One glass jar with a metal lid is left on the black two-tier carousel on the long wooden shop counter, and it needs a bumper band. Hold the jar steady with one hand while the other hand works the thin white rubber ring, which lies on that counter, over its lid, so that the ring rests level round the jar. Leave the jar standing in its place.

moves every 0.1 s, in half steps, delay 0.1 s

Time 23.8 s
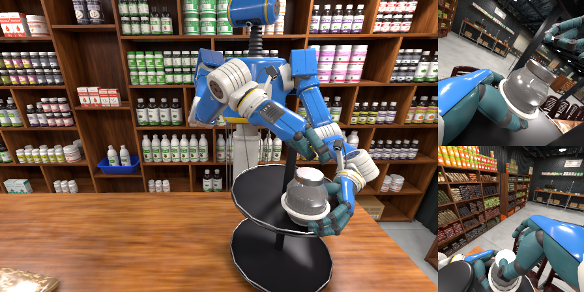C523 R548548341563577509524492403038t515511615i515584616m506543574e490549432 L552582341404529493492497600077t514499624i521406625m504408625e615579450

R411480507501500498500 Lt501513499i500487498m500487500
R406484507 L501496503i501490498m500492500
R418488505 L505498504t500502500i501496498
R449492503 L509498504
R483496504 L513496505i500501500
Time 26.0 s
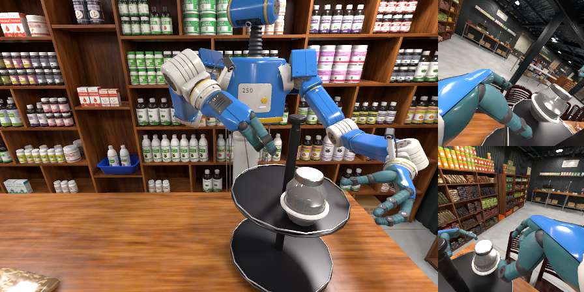C523 R526544342564577510524493403039t515509616i515584616m506543574e479548433 L584576344404529493492497600096t515511623i521399626m504395625e632577454

hold
hold
hold
hold
hold
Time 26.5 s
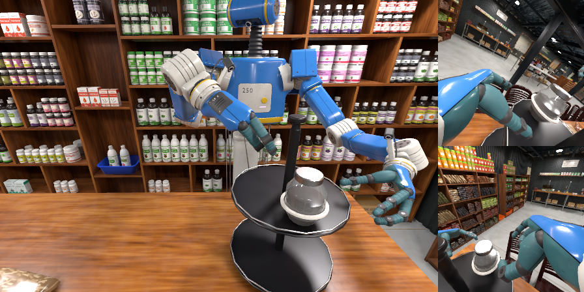C523 R526544342564577510524493403039t515509616i515584616m506543574e479548433 L584576344404529493492497600096t515511623i521399626m504395625e632577454

hold
hold
hold
hold
hold
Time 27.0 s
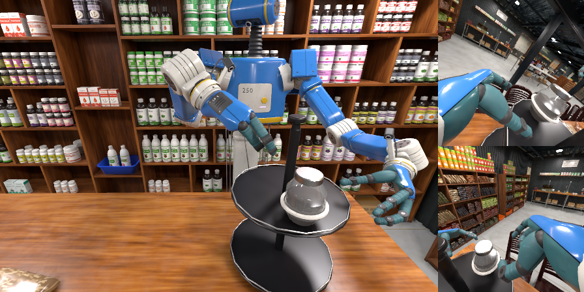C523 R526544342564577510524493403039t515509616i515584616m506543574e479548433 L584576344404529493492497600096t515511623i521399626m504395625e632577454

done
